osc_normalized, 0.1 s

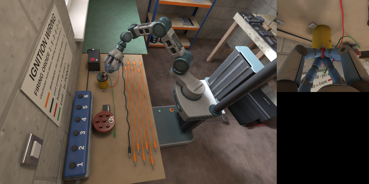R 645 -211 943, 50 58 -65, -21 80 56, 12, tips 0 -18 156, 17 0 156, 0 13 157, -13 0 157. Base. Camera 638 479 1715, -20 -53 -83, -98 15 14

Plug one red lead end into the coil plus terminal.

[0.000, 0.000, 0.000, 0.000, 0.000, 0.000, 1.00, 0.000, 0.000, 0.000, 0.000, 0.000, 0.000, 0.000, 0.000, 0.000, 0.000, 0.000, 0.000, 0.000, 0.000, 0.000]
